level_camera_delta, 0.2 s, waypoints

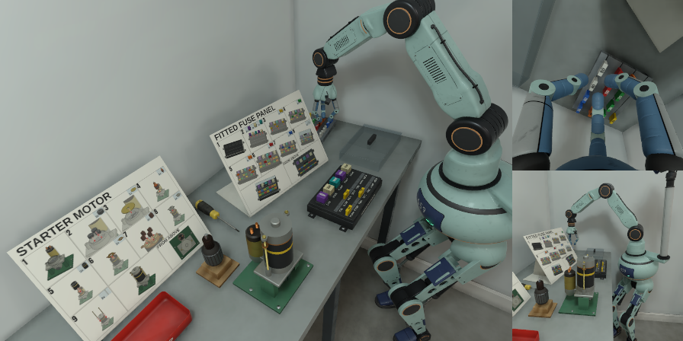R 220 661 1196, 1 100 0, -84 1 54, 25, tips 0 -23 146, 16 10 147, -17 10 147. Base. Camera 774, -6 60 79, 100 10 0

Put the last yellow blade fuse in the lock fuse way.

R488509560501498501500t500500499i500500500m500500500 B500500500
